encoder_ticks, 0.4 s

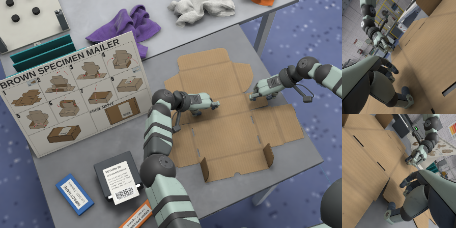R joints 92 27 39 56 -9 -50 -100, 585 -157 14, 3 18 -98, 8 98 18, 25, tips 14 13 92, 13 64 91, 5 37 62, -8 34 56. L joints 81 11 52 38 -4 -56 -102, 597 27 8, 0 -30 -96, 2 95 -30, 22, tips 14 -15 90, 13 -63 92, 5 -37 62, -8 -34 55. Torso joints 695. Base. Camera 78 274 1287, 39 -9 -92, -27 -96 -2
3095,2359,2490,2689,1950,1476,912,25,14,13,92,13,64,91,5,37,62,-8,34,56,2968,2179,2643,2482,2001,1407,890,22,14,-15,90,13,-63,92,5,-37,62,-8,-34,55,695,0,0,2048

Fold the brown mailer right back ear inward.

3108,2376,2545,2720,1923,1463,946,10,14,17,90,13,64,91,5,37,62,-8,34,56,2948,2171,2653,2455,1996,1392,887,22,13,-15,91,14,-63,92,5,-37,63,-8,-34,55,695,0,0,2048
